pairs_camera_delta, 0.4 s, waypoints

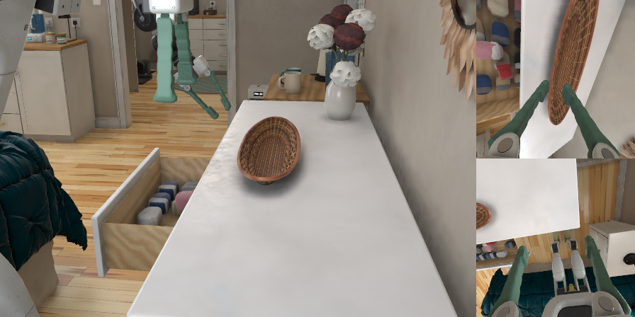R -101 -119 812, 1 94 34, -13 34 -93, 124. L -53 -145 1465, 59 78 20, 80 -53 -29, 30. Camera 1331, -1 -94 -34

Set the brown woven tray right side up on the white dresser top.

R: position x=+0 y=+0 z=-1 | L: position x=+0 y=+0 z=-1
